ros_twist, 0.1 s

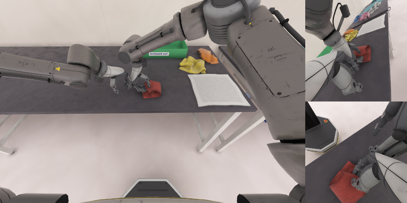R 627 33 40, 16 -60 -78, -21 75 -62, 13, tips 17 41 131, 24 69 134, 7 70 134, -11 70 132. L 570 154 77, 1 -2 -100, -68 73 -2, 38, tips 14 -23 134, 24 -78 135, 6 -75 135, -11 -79 132. Base. Head 0 49. Camera 134 2 481, 66 0 -75, 0 -100 0

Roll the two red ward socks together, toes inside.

right_twist: {linear: {x: 0.001, y: 0.009, z: 0.052}, angular: {x: 0.38, y: 0.14, z: 0.05}}
right_gripper: {position: 0.000}
right_thumb: {thumb_x: -0.005, thumb_y: -0.039, thumb_z: 0.020}
right_index: {index_x: 0.006, index_y: 0.014, index_z: 0.007}
right_middle: {middle_x: 0.000, middle_y: 0.000, middle_z: 0.000}
right_ring: {ring_x: 0.000, ring_y: -0.013, ring_z: 0.000}
left_twist: {linear: {x: 0.000, y: 0.000, z: 0.000}, angular: {x: 0.00, y: 0.00, z: 0.00}}
left_gripper: {position: 0.041}
left_thumb: {thumb_x: 0.000, thumb_y: 0.000, thumb_z: 0.000}
left_index: {index_x: 0.000, index_y: 0.000, index_z: 0.000}
left_middle: {middle_x: -0.002, middle_y: -0.014, middle_z: -0.006}
left_ring: {ring_x: 0.000, ring_y: 0.000, ring_z: 0.000}
cmd_vel: {linear: {x: 0.000, y: 0.000}, angular: {z: 0.00}}
head: {pan: 0.00, tilt: 0.00}
